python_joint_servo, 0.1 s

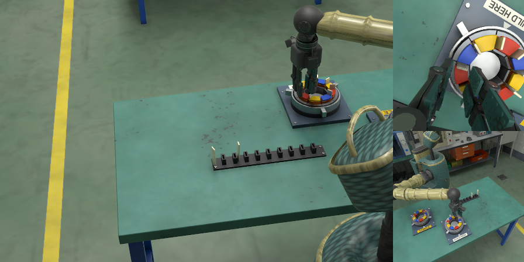R joints 134 53 56 94 114 91 49, 750 -389 105, 2 0 -100, -27 -96 -1, 27. Torso joints 403. Base. Camera -492 737 1234, 68 -40 -61, -54 -84 -6
arm.servo_j([2.339, 0.932, 0.973, 1.637, 1.987, 1.581, 0.847])
arm.gripper.move(0.027)
torso.move(0.403)
base.move(0.000, 0.000, 0.000)

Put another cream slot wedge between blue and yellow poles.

arm.servo_j([2.368, 0.907, 0.986, 1.616, 2.018, 1.616, 0.852])
